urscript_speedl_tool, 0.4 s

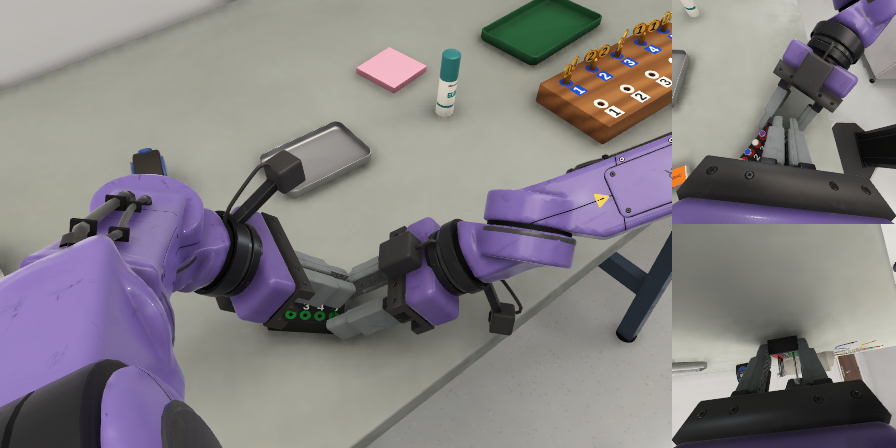R -2 551 380, -77 64 6, -8 0 -100, 39. L -12 503 370, 65 71 28, 40 0 -92, 8. Camera 574, -2 74 67, 100 2 0

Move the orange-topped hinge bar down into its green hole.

speedl(in_tool([0.000, 0.000, 0.000, 0.00, 0.00, 0.00]), a=5) # right
rq_move(176) # right
speedl(in_tool([-0.015, -0.001, 0.015, 0.00, 0.00, 0.00]), a=5) # left
rq_move(242) # left
